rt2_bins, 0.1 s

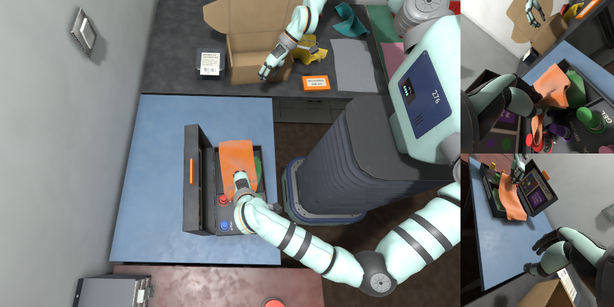R 442 -214 162, 7 5 -100, 82 57 8, 29, tips 13 19 105, 17 60 105, 4 60 105. L 552 162 104, 4 -16 -99, -24 96 -17, 0, tips 12 -28 105, 18 -40 105, 3 -39 106. Base. Camera 601 379 870, -2 -39 -92, -100 1 2

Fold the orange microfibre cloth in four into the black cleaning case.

0 128 128 128 128 128 128 165 128 128 128 128 128 128 128 128 128 128 129 128 128 128 128 255 128 128 128 128 128 128 128 128 128 128 128 128
